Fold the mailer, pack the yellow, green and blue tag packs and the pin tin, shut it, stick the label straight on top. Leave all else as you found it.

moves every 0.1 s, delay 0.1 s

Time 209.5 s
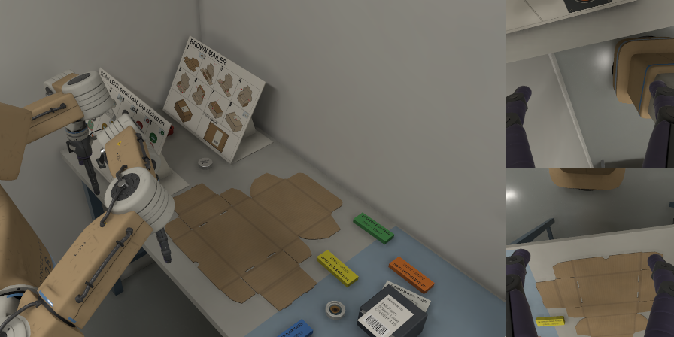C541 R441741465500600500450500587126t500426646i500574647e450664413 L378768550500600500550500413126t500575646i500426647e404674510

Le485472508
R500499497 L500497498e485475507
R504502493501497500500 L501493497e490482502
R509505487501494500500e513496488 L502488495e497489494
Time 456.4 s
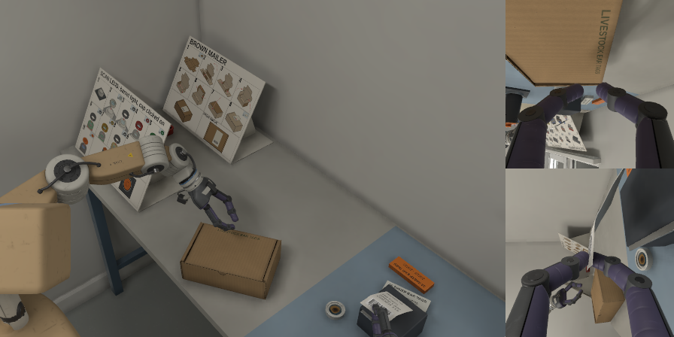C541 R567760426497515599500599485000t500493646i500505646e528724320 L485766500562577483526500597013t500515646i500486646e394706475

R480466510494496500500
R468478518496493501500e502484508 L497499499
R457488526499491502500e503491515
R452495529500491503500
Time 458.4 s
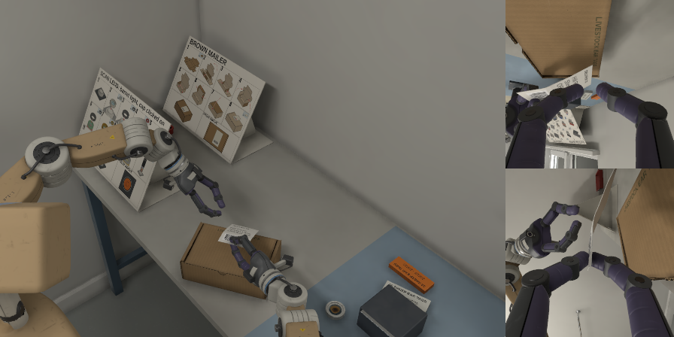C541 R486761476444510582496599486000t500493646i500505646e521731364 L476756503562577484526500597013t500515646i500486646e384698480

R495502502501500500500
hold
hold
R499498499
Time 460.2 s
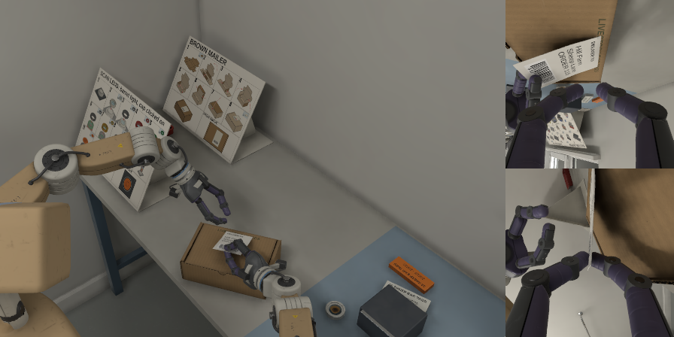C541 R483772479442528576490591459000t500493646i500505646e518729371 L480762501562577483526500597013t500515646i500486646e389703478

R499503500483500505500 L506512495
R499503501483500505500 L505510496
R500503501483500505500 L503508496
R500502501484500504500 L501505496
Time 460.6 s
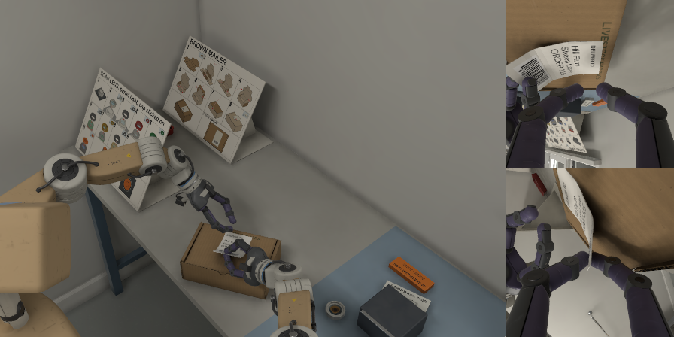C541 R483774479439542567483576437000t500493646i500505646e515724376 L484769500562577483526500597013t500515646i500486646e393707475

R499501501488500503500 L499510496
R499500500492500502500 L497515495
L496516495
L496514496
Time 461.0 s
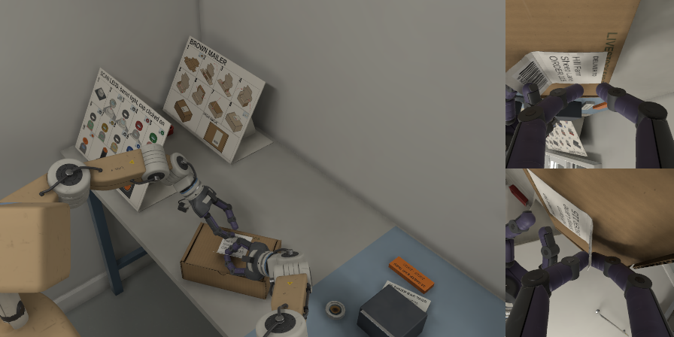C541 R483776479436550559479562425000t500493646i500505646e511722382 L485774499562576483526500597013t500515646i500486646e394710475

L498510497
L498508498
L497509497
L497511497
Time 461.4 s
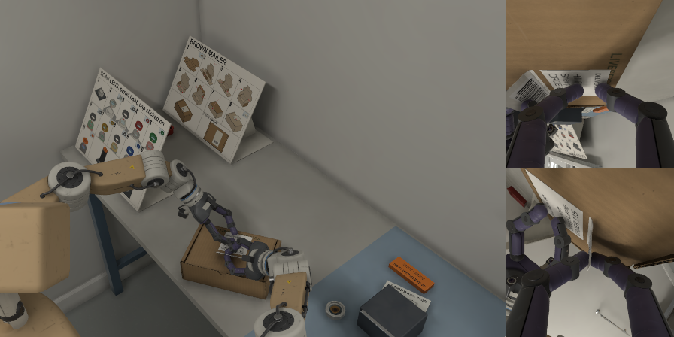C541 R483776479436550558479562424000t500493646i500505646e511722382 L485778499563576484526499597012t500514645i500485646e394713476

L497511497i500501500
L497511496t500499500i500506498
Lt500495498i500513495
Lt500490496i500519492
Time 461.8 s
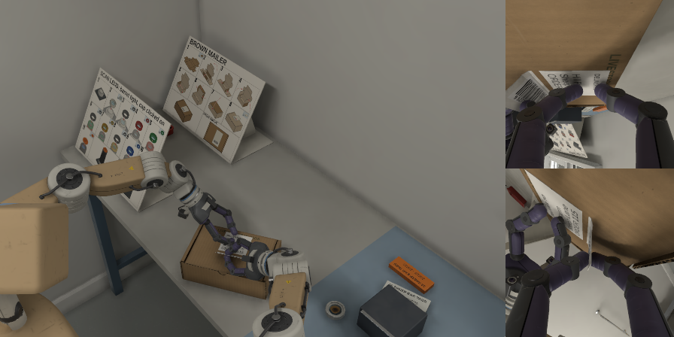C541 R483776479436550558479562424000t500493646i500505646e510722382 L485778499564575484526499597012t500513644i500485646e394714476

Rt500506497i500492496 Lt500490496i500517492
R498495499499500500500t500502499i500497499 L495510494t500492498i500509496
R498492498t500499500i500501500 Lt500506504i500488505
R498493498t500497500i500503500 Lt500508505
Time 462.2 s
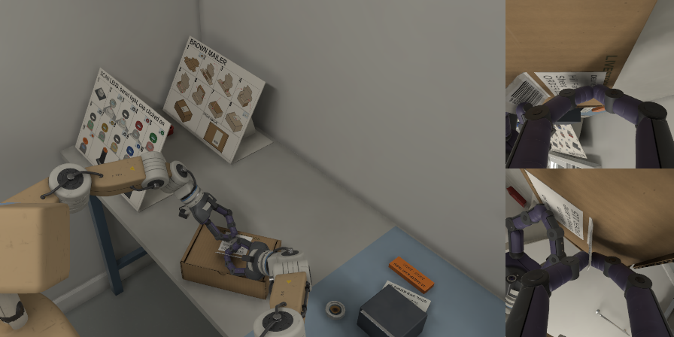C541 R483776479436550558479561424000t500492646i500505646e510721382 L485779500564575485526498597000t500509642i500497641e394714476

R500500499t500494500i500504499 L498498499500500500500t500511506
Rt500488500i500513499 Lt500512507i500492504
Ri500515499 Lt500511506i500494503
Rt500493500i500516500 L498501497t500507503i500498501
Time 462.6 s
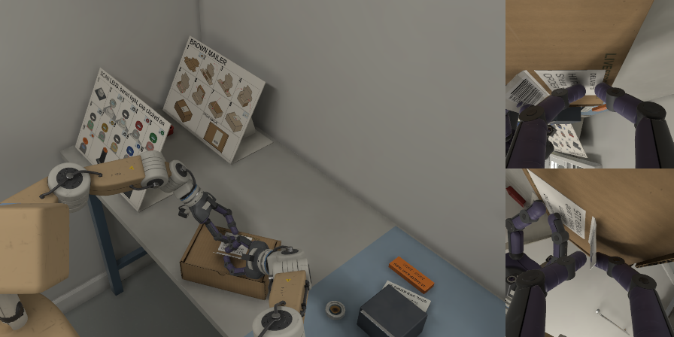C541 R483776479436551558479561424008t500486646i500511646e510721383 L485778500564575485526498597011t500514646i500487646e394714476

Ri500511500
Li500501499
Lt500506501
R499498497i500504501 L498504497
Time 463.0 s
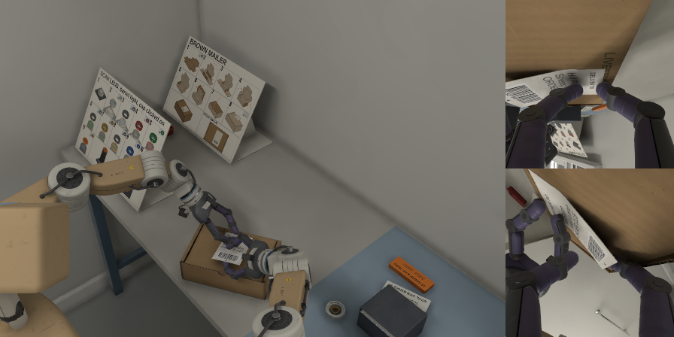C541 R483775480436550558479561424027t500479646i500523645e510721383 L485778500564575484526498597014t500515647i500485647e394713476

R498493496499500500500 L497510494499500502500
R498490495i500503501 L496514492498500503500
R497492491i500503501 L495515492
R497496488i500503501 Li500499501
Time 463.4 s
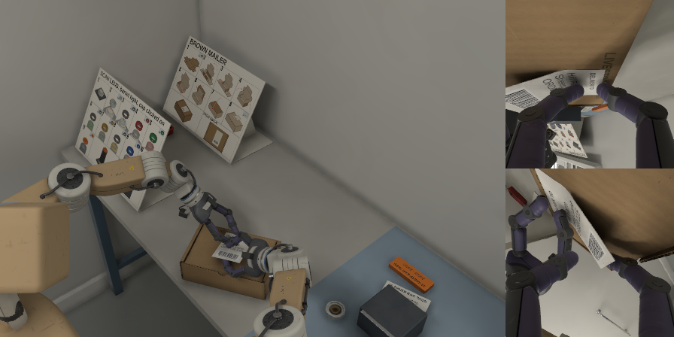C541 R483773479436551558479561423027t500479646i500523646e511720382 L485778499564575484526498597013t500515645i500486646e394714475

R496497487i500503501 Lt500506503
R496497487i500502501
R495498486i500498500
R494498483i500496500
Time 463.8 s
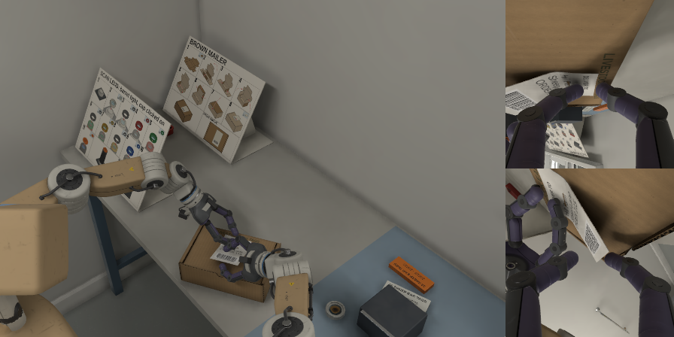C541 R482772474436551558479561423029t500479646i500525647e515718377 L485778498564575484526498596013t500515645i500486646e394714475

R494497479500500500500 Lt500507503
R493496477501500500500
R494497481
R496498488 Lt500507504i500499502
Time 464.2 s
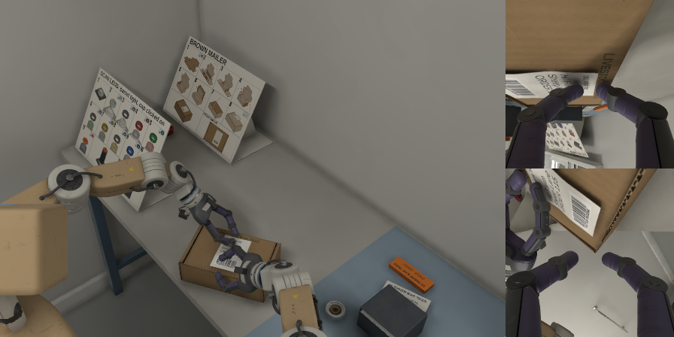C541 R479771465437551559479561424025t500479646i500521647e521717368 L485778498564575484526498596013t500515645i500486646e394714475

R497498495
hold
L496515497
hold
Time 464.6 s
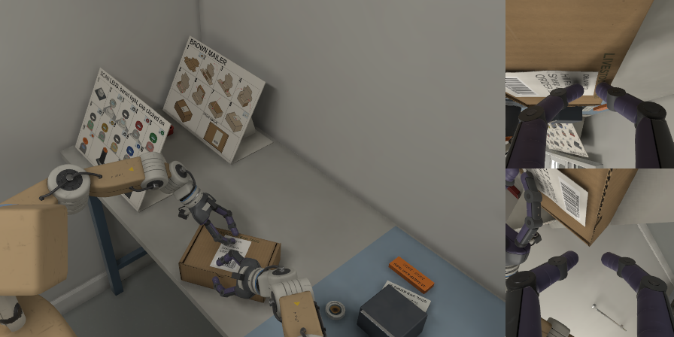C541 R478771462436550559479561424025t500479646i500521647e522717366 L485778498564575484526498597012t500515646i500486647e394714475

hold
Li500499501
Lt500508503
R500500501
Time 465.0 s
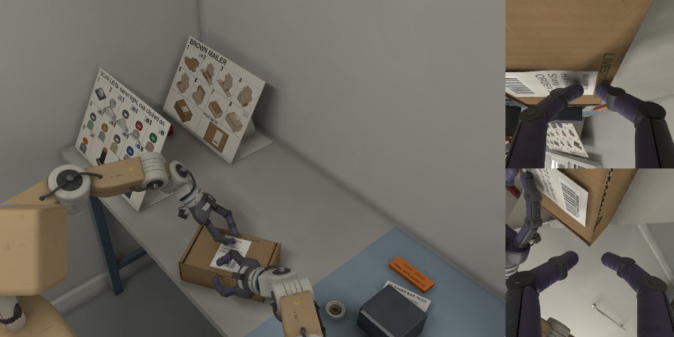C541 R478771462436550558479561424025t500479646i500521647e522717366 L485778499564575484526498596012t500514646i500486647e394714475

hold
R500500501
hold
hold
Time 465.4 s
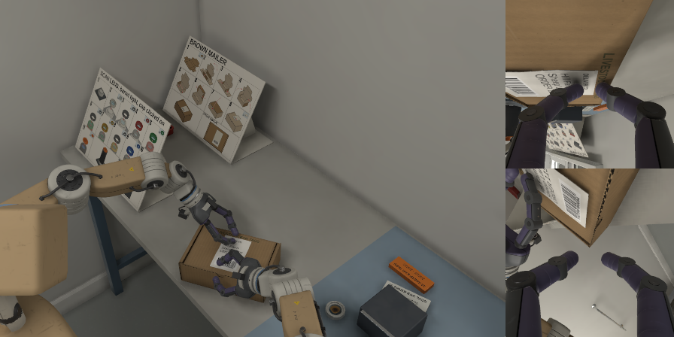C541 R478771463436550558479561424025t500479646i500521647e522717366 L485778499564575484526498596012t500514646i500486647e394714475

R500498499t500499500i500501499 L496514497
R500496494t500487500i500513499 L496508497
R501492488t500482501i500517500 L496500496499500503500i500498500
R502486480500501500500t500485500 L496493490499501502500t500508502
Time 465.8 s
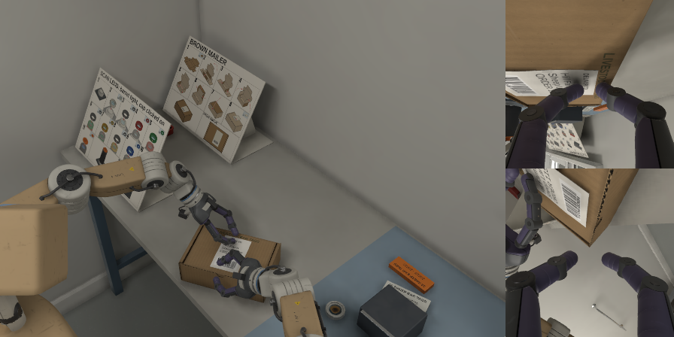C541 R478771462436550558479561424030t500476646i500523646e523717365 L485778498563576484526499596012t500515646i500486647e394714475

R502482472 L495487483499503501500i500499500
R502479467 L494488472t500500499i500501500
R502479466499500500500 L491495466t500494498
R502479468499501500500i500501500 L491502469
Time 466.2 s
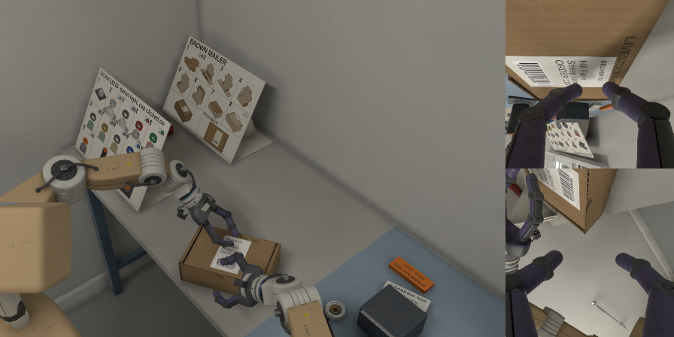C541 R480765451437551559478561424059t500462646i500537647e527713353 L484775492562577482529500596021t500522648i500484647e390709479

R502481471 L494506476t500495499
R502486477 L497509486
R501491485 L498510495
R500495493 L498510499
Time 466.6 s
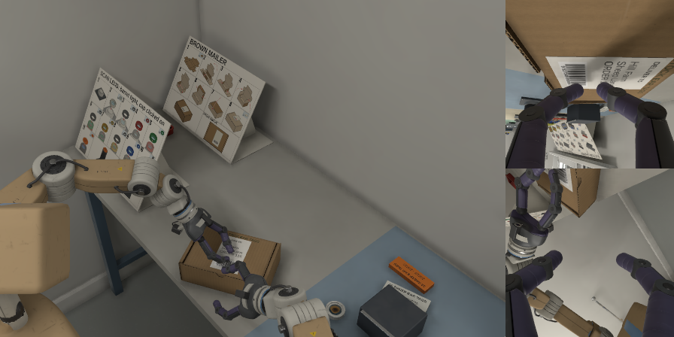C541 R481757439438551560477561424060t500462646i500538647e530709340 L482777482561577482529500596013t500515646i500485647e385710482

L498509499
L497510499
R499499500 Lt500502501
hold
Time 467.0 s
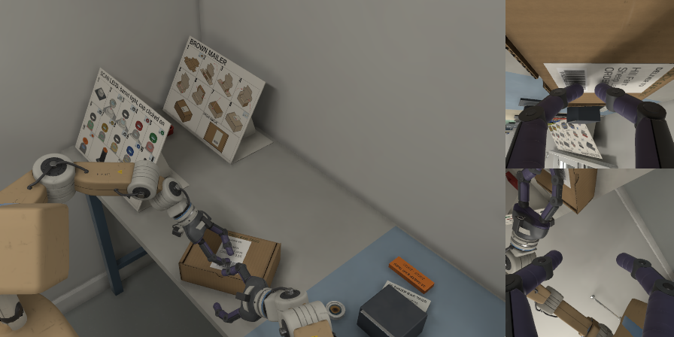C541 R482756437438551560477561424060t500462646i500538647e530708338 L482778482563576482529499596012t500514645i500485647e385712482

Lt500503501
hold
Lt500503502
L497508499t500510502i500493500
L497504499t500525501i500479499
L497497499t500529501i500475499
L497485500t500530501i500477498
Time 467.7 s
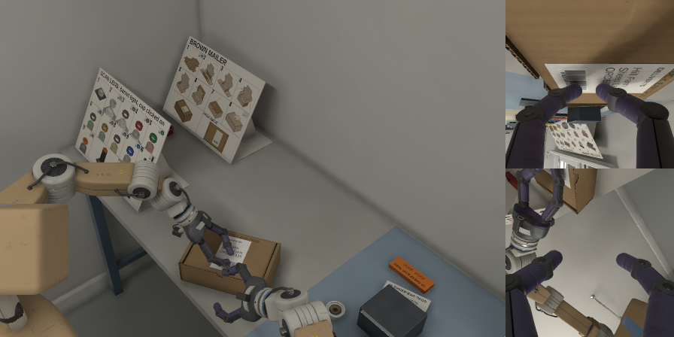C541 R482756437438551559477561424060t500462646i500538647e530708338 L482778481562576481529500596020t500517644i500480646e385712482

L494474500t500518499i500493500
L481469500t500497500i500502501
L467468501t500490500i500506501
L459470502t500488501
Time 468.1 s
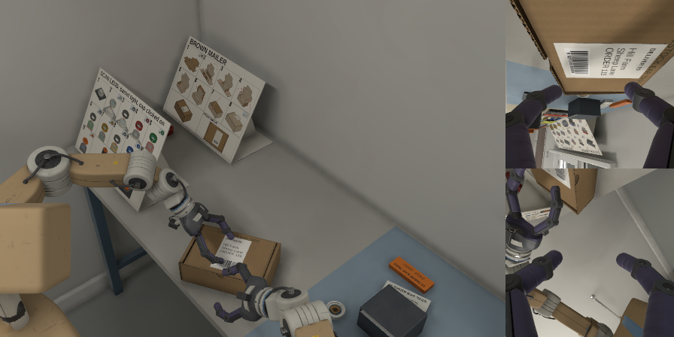C541 R482756437438551559477561424060t500462646i500538647e530708338 L479770482562577482529500596067t500546645i500462646e380706484

L456471502e460483511
L455471502e459483508
L457473502e461485505
L468479502
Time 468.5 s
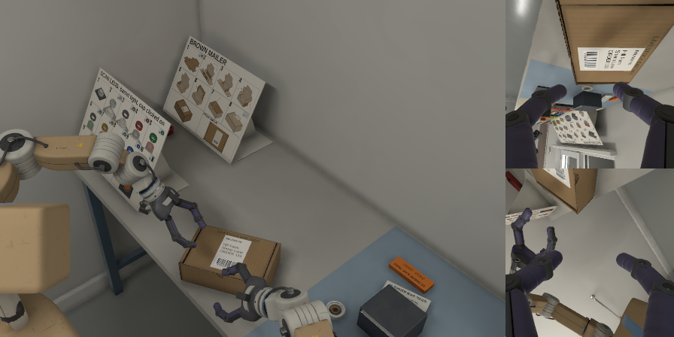C541 R482756437438551559477561424060t500462646i500538647e530708338 L461757483562576482528499596051t500534646i500467646e362699489

L477485501
L489492500
hold
L499499499
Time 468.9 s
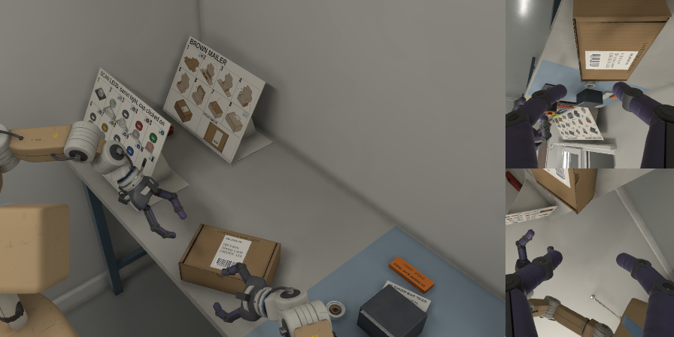C541 R482756437438551559477561424060t500462646i500538647e530708338 L451751484562576482529500596051t500534646i500467646e352696490

hold
hold
hold
L500499500
hold
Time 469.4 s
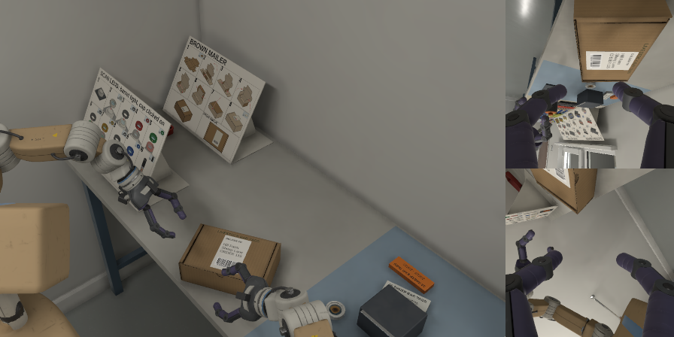C541 R482756437438551559477561424060t500462646i500538647e530708338 L451751484561577481529500596051t500534646i500467646e352696490

hold
hold
hold
hold
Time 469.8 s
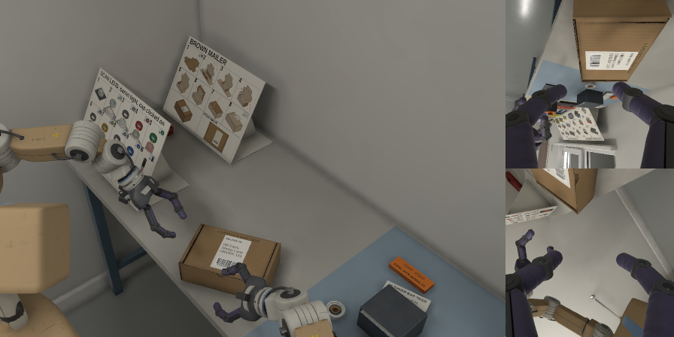C541 R482756437438551559477561424060t500462646i500538647e530708338 L451751484561577481529500596051t500534646i500467646e352696490

hold
hold
hold
hold
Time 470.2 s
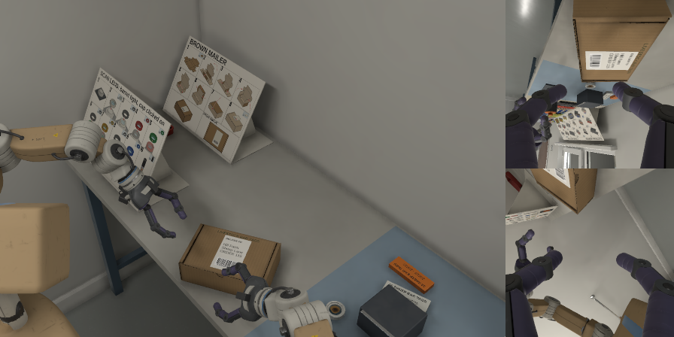C541 R482756437438551559477561424060t500462646i500538647e530708338 L451751484561577481529500596051t500534646i500467646e352696490

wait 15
L499498500
done
